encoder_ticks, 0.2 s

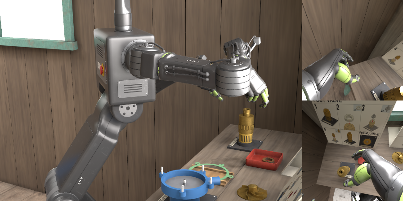R joints 85 60 -79 126 68 -80 140, 459 -168 226, 20 65 -73, 51 -71 -49, 85, tips 15 -3 125, 23 97 126, 7 97 126, -10 40 66, -22 39 59. L joints 21 31 -37 130 2 -80 102, 482 105 150, 44 -57 -69, -80 -60 -2, 32, tips 15 -14 124, 15 -80 125, 6 -44 74, -10 -40 66, -22 -39 60. Torso joints 433. Base. Camera -317 -1534 641, 26 93 -27, 96 -28 -2
3014,2726,1146,3481,2826,1138,3638,85,15,-3,125,23,97,126,7,97,126,-10,40,66,-22,39,59,2285,2402,1629,3526,2076,1139,3209,32,15,-14,124,15,-80,125,6,-44,74,-10,-40,66,-22,-39,60,433,0,0,2048

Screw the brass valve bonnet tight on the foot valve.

3014,2725,1146,3480,2826,1137,3637,85,15,-4,125,24,97,126,7,97,125,-10,40,66,-21,39,59,2285,2401,1629,3526,2076,1139,3209,33,15,-15,124,15,-80,125,6,-44,74,-10,-40,66,-21,-39,60,433,0,0,2048
